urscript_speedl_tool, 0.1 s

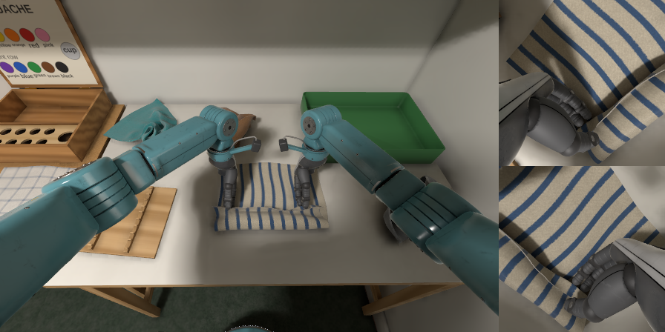R 144 562 322, 0 62 -78, -1 78 62, 21, tips 15 29 124, 21 65 125, 4 65 125. L -53 563 320, 0 62 -78, 1 -78 -62, 21, tips 15 -29 124, 21 -65 125, 4 -65 126. Base. Head 0 52. Camera 596, 0 78 62, 100 0 0

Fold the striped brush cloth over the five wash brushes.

speedl(in_tool([0.003, 0.004, -0.026, -0.06, 0.00, 0.00]), a=5) # right
rq_move(192) # right
set_thumb([-0.001, -0.010, 0.000]) # right
set_index([0.000, 0.010, 0.000]) # right
set_middle([0.000, 0.000, 0.000]) # right
speedl(in_tool([0.002, -0.005, -0.022, 0.06, 0.00, -0.01]), a=5) # left
rq_move(191) # left
set_thumb([0.000, 0.000, 0.000]) # left
set_index([0.000, -0.013, 0.000]) # left
set_middle([0.000, -0.011, 0.000]) # left
set_base([0.000, 0.000, 0.00])
set_head([0.00, 0.00])
